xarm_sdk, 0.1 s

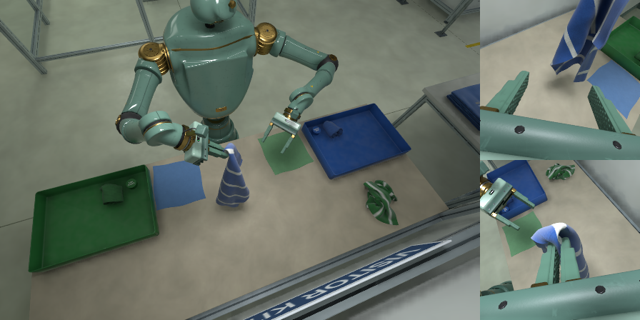R 564 -107 508, 22 74 -64, 96 -28 0, 5. L 503 117 346, 50 -69 -52, -81 -59 0, 81. Base. Camera 878 -189 1094, -42 18 -89, 33 94 4
right.set_servo_cartesian([564.0, -107.0, 508.2, -179.9, -50.2, 73.5])
right.set_gripper_position(35)
left.set_servo_cartesian([503.0, 117.4, 346.2, 179.6, -58.6, -53.3])
left.set_gripper_position(625)
base.move(0.0, 0.0, 0.0)

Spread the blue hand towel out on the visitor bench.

right.set_servo_cartesian([563.1, -107.0, 508.7, -179.9, -50.2, 69.0])
right.set_gripper_position(32)
left.set_servo_cartesian([506.6, 105.0, 351.3, 180.3, -60.8, -54.9])
left.set_gripper_position(594)
